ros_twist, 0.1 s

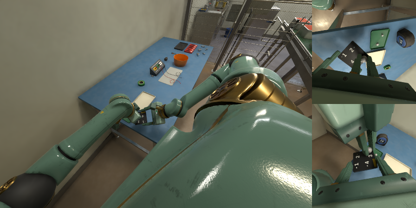R 345 -248 105, 69 42 -59, 70 -58 41, 70. L 388 -225 114, 22 -36 -90, 96 -10 27, 17. Camera 90 -58 605, 41 -48 -78, -75 -66 0

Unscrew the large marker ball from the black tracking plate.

right_twist: {linear: {x: 0.000, y: 0.000, z: 0.000}, angular: {x: 0.00, y: 0.00, z: 0.00}}
right_gripper: {position: 0.060}
left_twist: {linear: {x: 0.000, y: 0.000, z: 0.000}, angular: {x: -0.46, y: 0.85, z: 2.01}}
left_gripper: {position: 0.000}
